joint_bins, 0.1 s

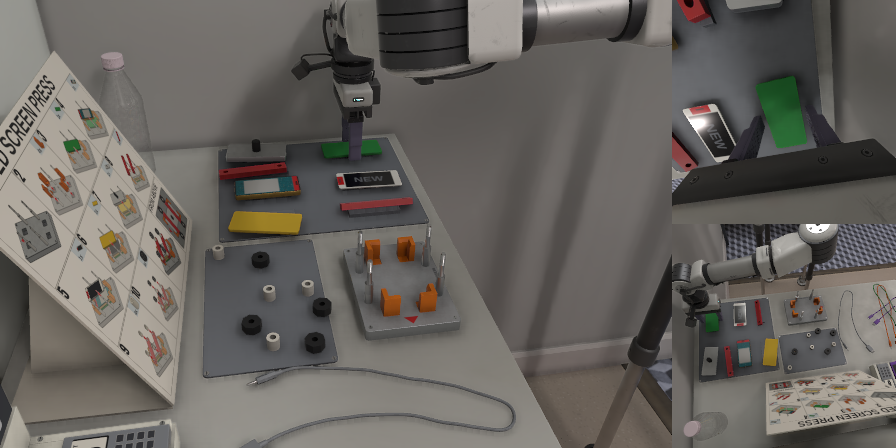R joints -19 88 104 98 94 77 -95, 685 -255 771, 0 0 -100, 25 -97 0, 58. Torso joints 622. Base. Camera 619 706 1268, 8 -82 -57, -100 -10 0

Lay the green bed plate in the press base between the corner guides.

128 128 128 128 128 128 128 101 128 128 128 128
